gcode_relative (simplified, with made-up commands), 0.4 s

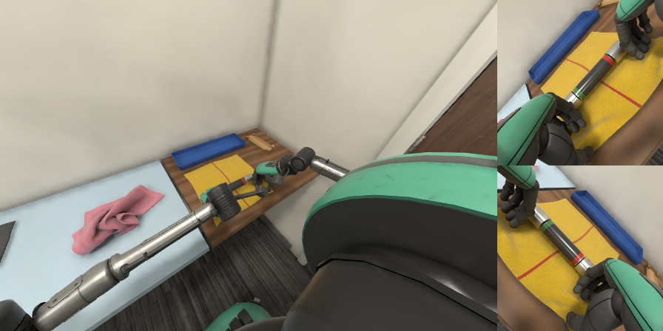R 377 -401 815, 0 1 -100, 98 18 0, 27, tips 15 23 125, 21 65 125, 4 64 125, -12 66 121, -28 67 109. L 385 -220 815, -1 0 -100, -94 33 1, 28, tips 14 -24 125, 21 -67 125, 4 -67 125, -12 -65 122, -28 -67 109. Base. Head -41 37. Camera 118 -56 1303, 52 -53 -67, -65 -75 8

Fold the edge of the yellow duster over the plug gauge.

T1 G91 G1 X6.4 Y1.6 Z0.2 A0.0 B0.0 C0.0 S10.4
T1 M100 (thumb) -0.9 4.8 -0.7
T1 M100 (index) 0.0 -6.2 0.1
T1 M100 (middle) 0.0 -6.2 0.1
T1 M100 (ring) 0.0 -5.0 0.0
T1 M100 (little) 0.0 -6.2 0.1
T2 G91 G1 X5.8 Y-1.9 Z0.2 A0.0 B0.0 C0.0 S12.1
T2 M100 (thumb) -0.2 -6.0 0.2
T2 M100 (index) 0.0 6.9 -0.7
T2 M100 (middle) 0.1 6.9 -0.6
T2 M100 (ring) 0.0 6.2 0.1
T2 M100 (little) -0.1 6.3 0.0
